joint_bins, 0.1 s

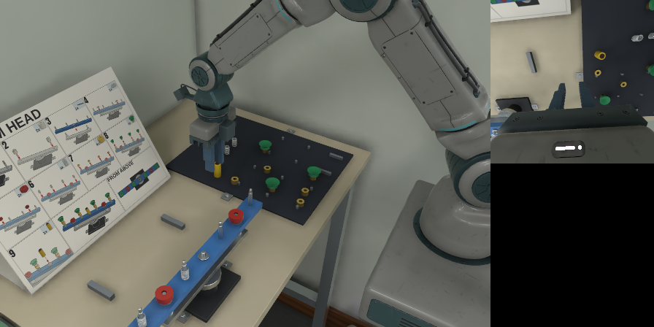R joints -21 35 -18 101 14 46 -3, 571 72 109, -1 0 -100, 0 -100 0, 26. Torso joints 566. Base. Camera 97 761 738, 40 -69 -60, -86 -51 2

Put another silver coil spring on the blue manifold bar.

137 133 129 122 129 129 120 61 128 128 128 128
